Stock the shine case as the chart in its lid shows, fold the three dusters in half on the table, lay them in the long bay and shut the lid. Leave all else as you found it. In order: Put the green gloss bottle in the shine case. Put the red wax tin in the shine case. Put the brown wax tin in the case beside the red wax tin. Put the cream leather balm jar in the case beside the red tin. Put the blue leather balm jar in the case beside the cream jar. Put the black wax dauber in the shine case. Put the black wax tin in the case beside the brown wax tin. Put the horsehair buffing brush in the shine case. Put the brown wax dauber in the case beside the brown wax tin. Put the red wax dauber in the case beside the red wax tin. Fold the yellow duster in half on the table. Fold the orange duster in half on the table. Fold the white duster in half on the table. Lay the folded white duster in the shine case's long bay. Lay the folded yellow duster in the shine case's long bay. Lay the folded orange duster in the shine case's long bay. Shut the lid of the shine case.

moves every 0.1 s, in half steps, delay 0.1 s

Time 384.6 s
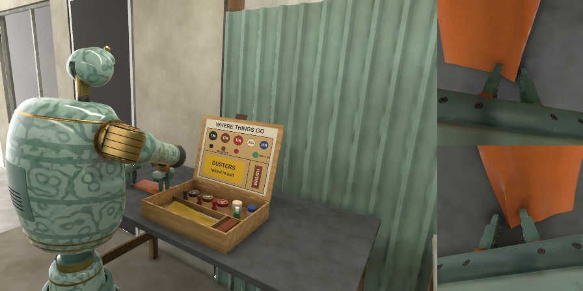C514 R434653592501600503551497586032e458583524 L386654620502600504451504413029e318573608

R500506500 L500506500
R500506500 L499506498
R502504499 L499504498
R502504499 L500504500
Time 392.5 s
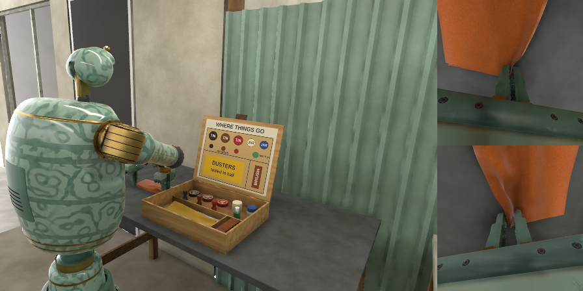C514 R436655596504600507550492586015e456584524 L388656623502600504450504413005e321574608

hold
R502504503
hold
hold
R505502506502500499492 L500502500500500500506
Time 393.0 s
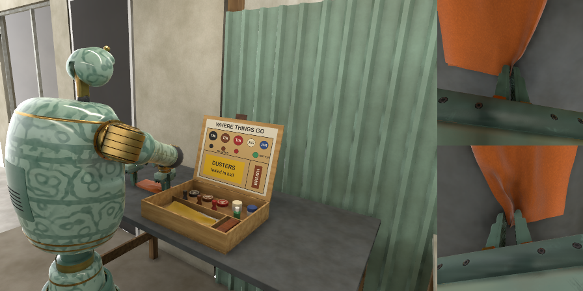C514 R436655596504600507550492586015e455584525 L388656623502600504450504413005e321574608

R507500509502500499492 L500502500500500500495
R506500508500500500492
hold
hold
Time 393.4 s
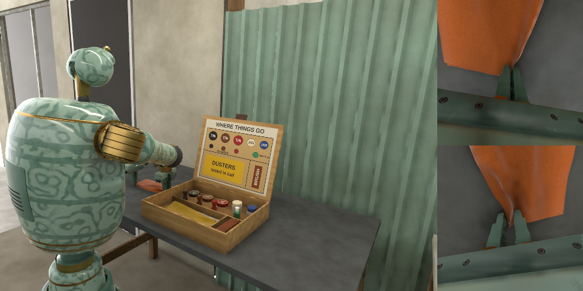C514 R437655597504600508550491586015e454583525 L389656623502600504450504413003e321574608

R501500502500500500493
hold
hold
R502502499
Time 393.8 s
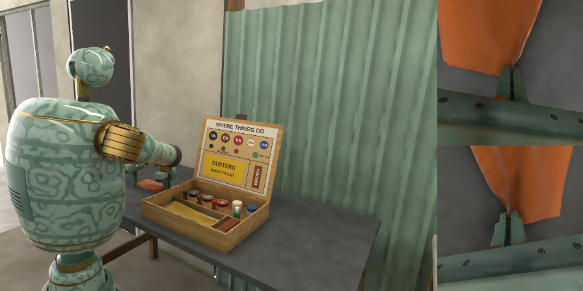C514 R437654598504600507550492586005e454583525 L389656623502600504450504413003e321574608

R502502499502500499490
hold
R502500499500500500500
hold
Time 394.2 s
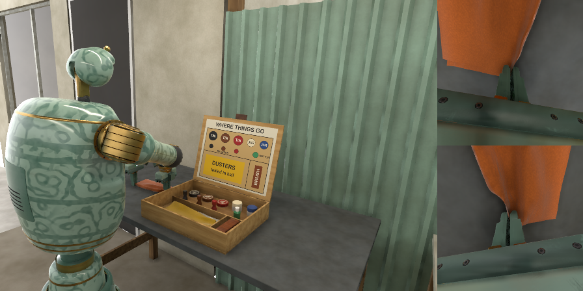C514 R437654597504600508550491586003e454583525 L389656623502600504450504413003e321574608

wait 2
R500492500 L498492501
R502480499498502501500 L500480500
R500468497497502502500 L501468502498502501500
R498458494495502504500 L503458500
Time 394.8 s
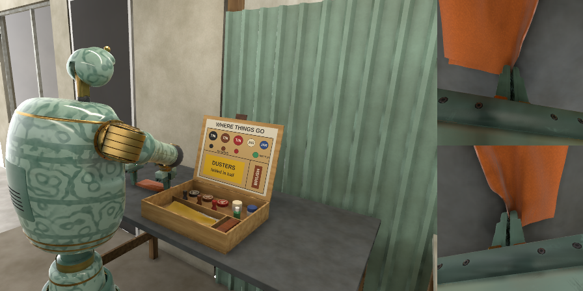C514 R437653597504600508551491586003e455582525 L388654623502600504450504413003e320573609

R498448494494502502500 L504448499498502501500
R498442491494504502500 L505442496498504501500
R501436484495506504500 L505436494497506502500
R503432480495506504500 L508430491497506502500
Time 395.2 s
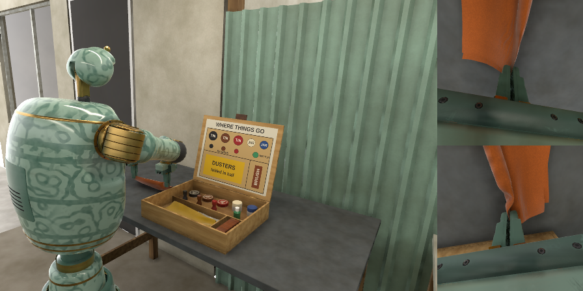C514 R437642596503600504553495585003e458578525 L389644623501600502448503414003e320569609

R504430476495506504500 L512430486498506501500
R506432472497508502500 L513430480498508501500
R508434468497506502500e541458488 L514434476498508501500
R512438463496504501500 L520438470
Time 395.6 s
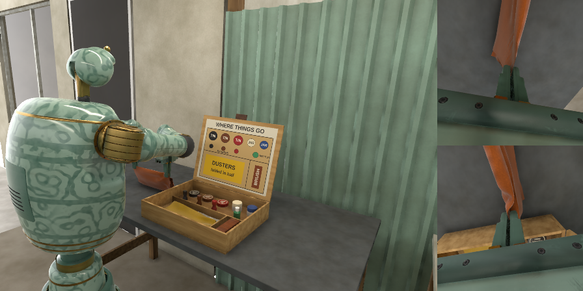C514 R438628591501600502557498582003e467571524 L391629621501600501444501417003e320563610

R518442458 L522442463498502501500
R521446456498502501500 L524446459
R523448452 L529450455
R525454450 L529454452
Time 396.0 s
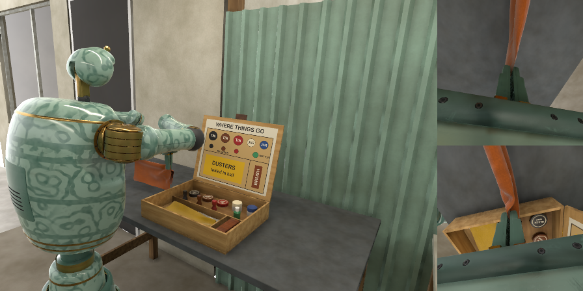C514 R442615583500600501559499581003e477563519 L396616614500600501442501418003e323558611

R531464448 L532464450
R537472446 L536474449
R543482444 L545484447
R546490445 L548490445
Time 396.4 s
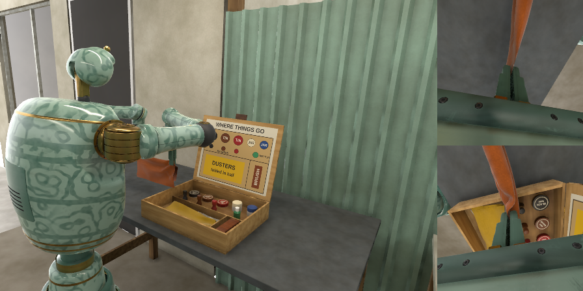C514 R448607572500600501559499581003e487557510 L403608603500600501442501418003e331553613

R547494443 L548492445
R547494443 L547492446
R548494445 L548492445
R550494446 L550494446
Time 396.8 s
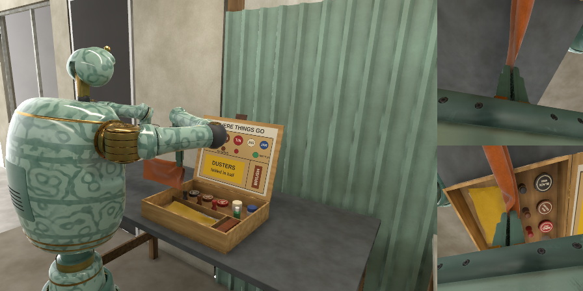C514 R460605559500600501559499581003e499555495 L415606590500600500442500418003e348550613

R551496445 L551496448
R552498447e529508437 L552498450
R554500448e525510438 L553498451
R554500448e521506438 L553498451
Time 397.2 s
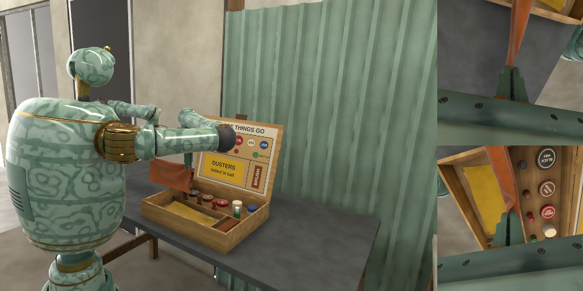C514 R469605549500600501559500581003e504556485 L425606580500600500442500418003e359548611

R552500450e518504438 L553498451
R552500450 L553500451
R554498448 L553500451
R554498448 L553498451
